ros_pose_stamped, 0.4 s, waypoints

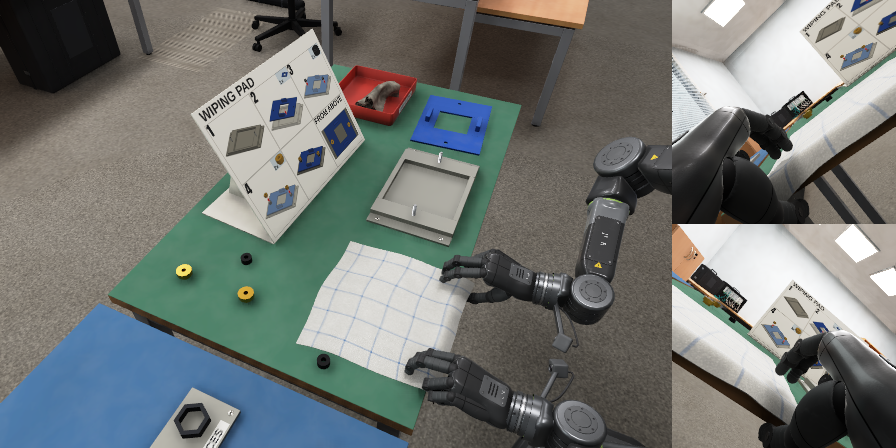R 484 -104 1, 74 0 -67, 67 5 74, 51, tips 15 14 125, 24 80 125, 6 80 125, -10 40 66, -21 39 60. L 485 99 -6, 74 -1 -67, -67 6 -74, 51, tips 15 -14 125, 24 -80 125, 6 -80 126, -10 -40 66, -22 -39 60. Base. Camera 473 494 720, 28 -65 -71, -91 -41 0
right_pose: {position: {x: 0.4836, y: -0.1039, z: 0.0013}, orientation: {x: 0.631, y: 0.661, z: 0.280, w: 0.294}}
right_gripper: {position: 0.0507}
right_thumb: {thumb_x: 0.0150, thumb_y: 0.0139, thumb_z: 0.1247}
right_index: {index_x: 0.0239, index_y: 0.0796, index_z: 0.1253}
right_middle: {middle_x: 0.0062, middle_y: 0.0796, middle_z: 0.1253}
right_ring: {ring_x: -0.0099, ring_y: 0.0397, ring_z: 0.0665}
right_little: {little_x: -0.0214, little_y: 0.0391, little_z: 0.0596}
left_pose: {position: {x: 0.4848, y: 0.0995, z: -0.0060}, orientation: {x: -0.626, y: 0.665, z: -0.283, w: 0.293}}
left_gripper: {position: 0.0505}
left_thumb: {thumb_x: 0.0147, thumb_y: -0.0141, thumb_z: 0.1246}
left_index: {index_x: 0.0239, index_y: -0.0796, index_z: 0.1252}
left_middle: {middle_x: 0.0061, middle_y: -0.0797, middle_z: 0.1256}
left_ring: {ring_x: -0.0100, ring_y: -0.0400, ring_z: 0.0661}
left_little: {little_x: -0.0217, little_y: -0.0392, little_z: 0.0596}
base: {forward: 0.0000, left: 0.0000, turn_left: 0.000}

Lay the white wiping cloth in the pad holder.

right_pose: {position: {x: 0.4814, y: -0.1045, z: 0.0027}, orientation: {x: 0.632, y: 0.661, z: 0.279, w: 0.293}}
right_gripper: {position: 0.0412}
right_thumb: {thumb_x: 0.0150, thumb_y: 0.0189, thumb_z: 0.1247}
right_index: {index_x: 0.0239, index_y: 0.0744, index_z: 0.1253}
right_middle: {middle_x: 0.0062, middle_y: 0.0744, middle_z: 0.1253}
right_ring: {ring_x: -0.0099, ring_y: 0.0398, ring_z: 0.0666}
right_little: {little_x: -0.0211, little_y: 0.0392, little_z: 0.0598}
left_pose: {position: {x: 0.4826, y: 0.0996, z: -0.0045}, orientation: {x: -0.626, y: 0.665, z: -0.282, w: 0.293}}
left_gripper: {position: 0.0411}
left_thumb: {thumb_x: 0.0147, thumb_y: -0.0191, thumb_z: 0.1246}
left_index: {index_x: 0.0239, index_y: -0.0746, index_z: 0.1252}
left_middle: {middle_x: 0.0061, middle_y: -0.0745, middle_z: 0.1256}
left_ring: {ring_x: -0.0101, ring_y: -0.0402, ring_z: 0.0653}
left_little: {little_x: -0.0212, little_y: -0.0391, little_z: 0.0590}
base: {forward: 0.0002, left: -0.0002, turn_left: 0.000}
